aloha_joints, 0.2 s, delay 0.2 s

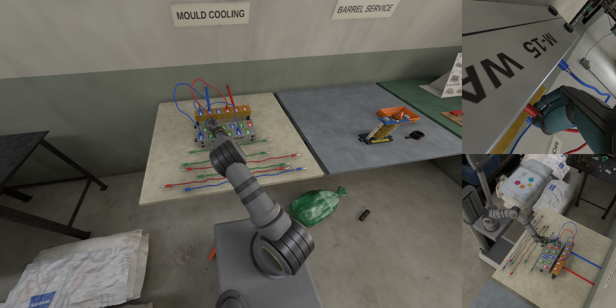R joints -32 63 -29 81 -5 -51 -58, 722 142 107, 96 -27 -5, 27 96 2, 0, tips 11 37 102, 21 45 105, 5 38 101. Torso joints 558. Base. Head -9 52. Camera 8 146 675, 62 -9 -78, -15 -99 0
[-0.558, 1.097, -0.511, 1.422, -0.090, -0.892, -1.019, 0.00, 0.011, 0.037, 0.102, 0.021, 0.045, 0.105, 0.005, 0.038, 0.101, 0.558, 0.000, 0.000, 0.000, -0.149, 0.899]

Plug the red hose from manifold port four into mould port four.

[-0.559, 1.090, -0.509, 1.429, -0.090, -0.896, -1.022, 0.00, 0.018, 0.067, 0.082, 0.015, 0.027, 0.096, 0.003, 0.028, 0.095, 0.557, 0.000, 0.000, 0.000, -0.149, 0.899]
